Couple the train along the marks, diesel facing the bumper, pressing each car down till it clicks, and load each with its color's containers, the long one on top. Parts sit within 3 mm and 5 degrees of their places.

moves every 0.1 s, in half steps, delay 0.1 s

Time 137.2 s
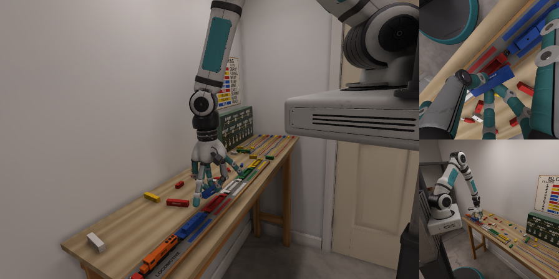C513 R496571397501600501423500564016t500485647i608464634m509513646r491513647l395466635e539416390

R445510409498482501500
R463514438498488501500
R482516468
R495512489
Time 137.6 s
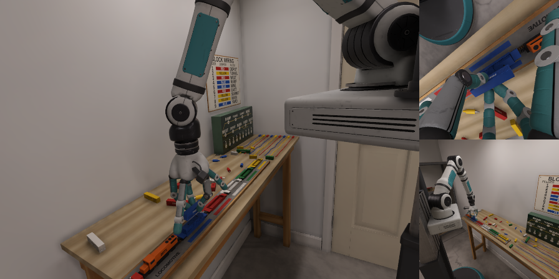C513 R485574378501600501415500553016t500485647i608464634m509513646r491513647l395466635e534421379

hold
hold
hold
hold
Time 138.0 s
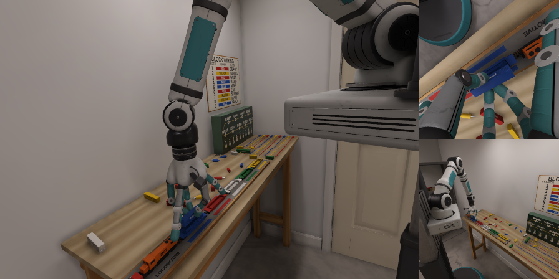C513 R484575377500600500415500553016t500485647i608464634m509513646r491513647l395466635e532423378

hold
R504498502
hold
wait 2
R503498500500498497500
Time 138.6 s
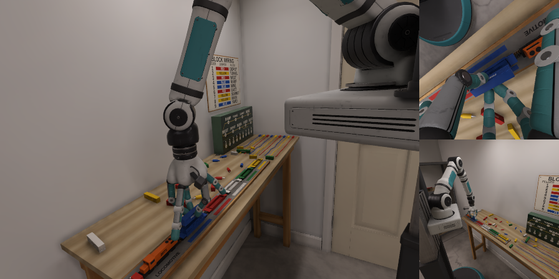C513 R484575377500600500415500553016t500485647i608464634m509513646r491513647l395466635e532423378

R502500503499496496500
R501504502499496496500
R503506500
R503508500
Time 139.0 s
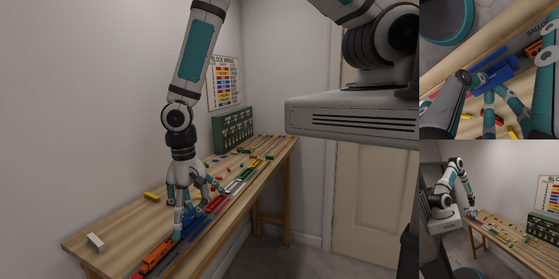C513 R484576377503600500414503552016t500485647i608464634m509513646r491513647l395466635e532424379

R503506500m501499500r501498499
Rt500501500m500499500r500499500
R502500499t500499500m500501500r500501500
Rm500501500r499501500
Rt500499500m501501500
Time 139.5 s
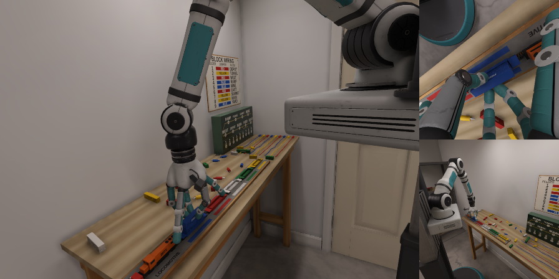C513 R484578377503600500414503552016t500484647i608464634m509514647r491513647l395466635e531425379

R503498500t500499500m501501500r499501500
Rt500497500m502503500r498503500
Rt500496500m502503500r497503500
Ri502499498m502502500l496499497
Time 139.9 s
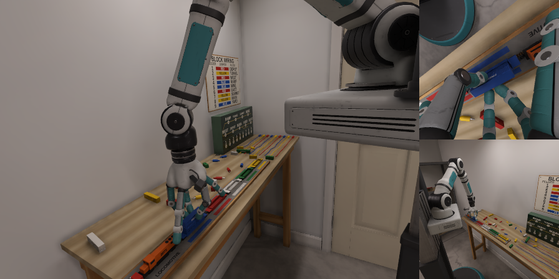C513 R484578377503600500414503551020t500482647i608464634m510515646r490514647l395466635e531425379

Rt500498499i504499497l495498495
Ri504499496l494498495
hold
Rl497499498
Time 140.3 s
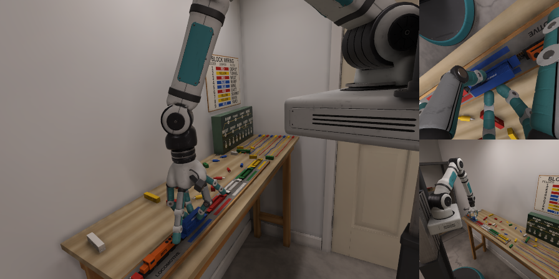C513 R484578377503600500414503552026t500479646i610464631m512517646r488517647l389464631e531425379

hold
Ri501500499
R503496500r500500499
R501480502
R500466510
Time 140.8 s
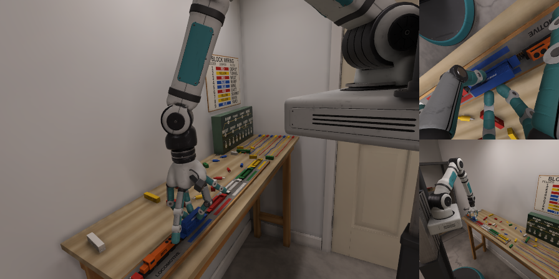C513 R484578378503600500414503552026t500479646i612463629m512517646r488517647l388464630e531425379

R489466550
R476476594501498502500l499500499
R467488622
R466494631500496503500
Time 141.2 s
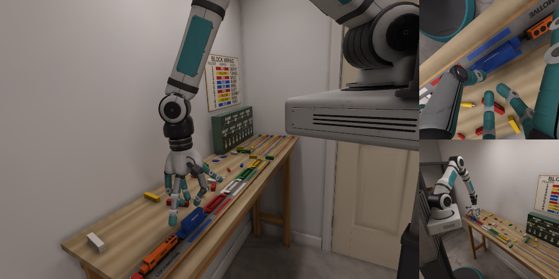C513 R481571388503600500414502551026t500479646i612463629m512517646r488517646l388464630e533422384

R464498632
R464498632501498502500l498499498
R466504631501498502500
R468508629501496502500
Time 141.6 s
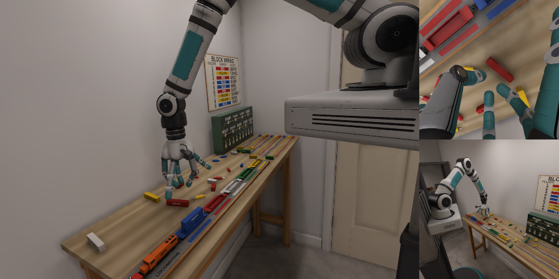C513 R473571416502600499413502549026t500479646i612463629m512517646r488517646l388464630e532427399

R469520621l500500499
R473530603501498502500
R484536563
R494532526
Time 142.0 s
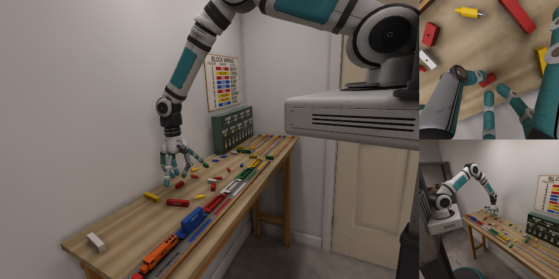C513 R466576441501600499412502547026t500479646i612463629m512517646r488517646l388464630e529438412

R501518504l500500501
hold
Rl500500501
R503498500501500502500
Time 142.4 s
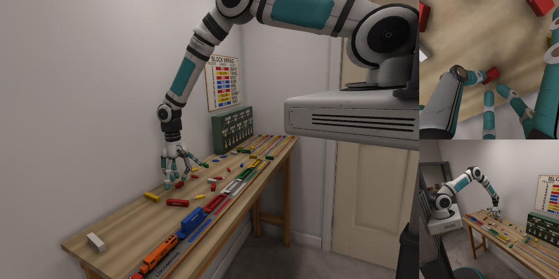C513 R465580445501600499412501547026t500479646i612463629m512517646r488517646l387463629e527443415

hold
Rl499500499
R503498498
R503508498
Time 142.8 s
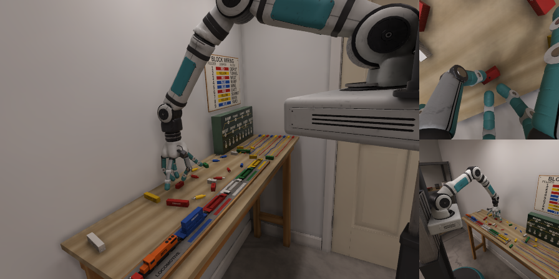C513 R465580445500600500412500547026t500479646i612463629m512517646r488517646l388464630e527443415

R502518499500498500500l498499498
R502522499
R502518499t500501500m499499500r501499500l499499499
R503512500t500504500m497496500r503497500
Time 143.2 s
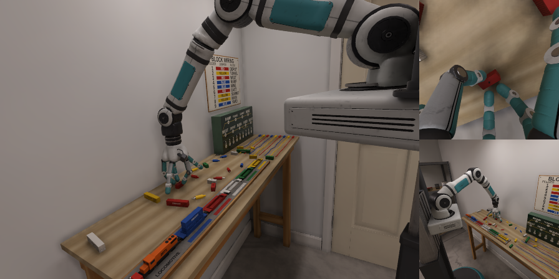C513 R465585445500600500411500547026t500479646i612463629m512517646r488517646l387463629e526446415

R504506499
Rt500504500m497496500r503497500
Rt500504500m497496500r502496500
Rt500504500m497496500r502496500
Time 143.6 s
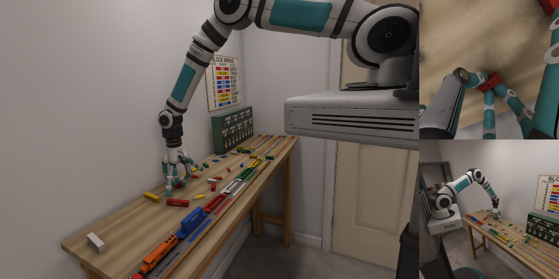C513 R465586445500600500411500547017t500483646i612463629m509513647r490514646l387463629e526446415

Rt500499500m500499500r503496500
Rt500502498i499500501m499498498r501498498
Rt500503498i497501503r501499498l502501502
R503496500t500505499m498497499r500499499l503501503
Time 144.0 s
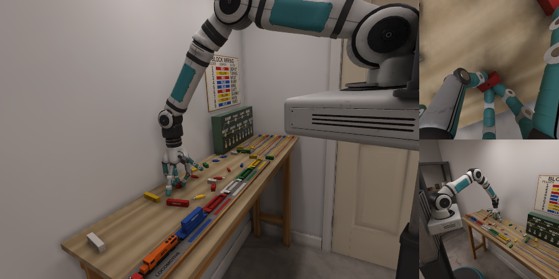C513 R465586445500600500411500547015t500483647i612463629m508512647r492512647l387463629e526446415

R502480499t500504499i496502504
R507462493i496502504l502501502
R528450463500502500500
R552450428500504500500
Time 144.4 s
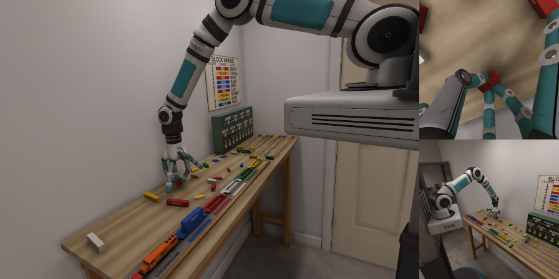C513 R466581443500600500412500547015t500484647i608465634m508512647r491513647l390464632e527443415

R570464403500504500500i500500499m499497498l501500501
R579482391500504500500
R583494386500506500500
R583498386500506500500i499500501r501497499
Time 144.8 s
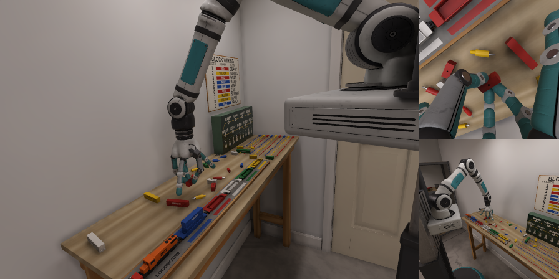C513 R480575422500600500413500550015t500484647i607466634m508512647r491513647l391464633e533428405

R579502391499506498500
R570508405
R548514436497504500500
R527518466
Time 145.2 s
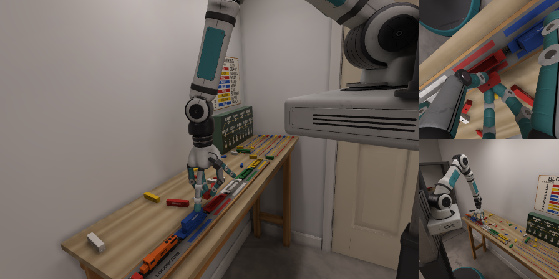C513 R495576401500600501415500553014t500484647i606466635m508512647r491512647l391464633e536420393

R511514487
hold
hold
R503498500
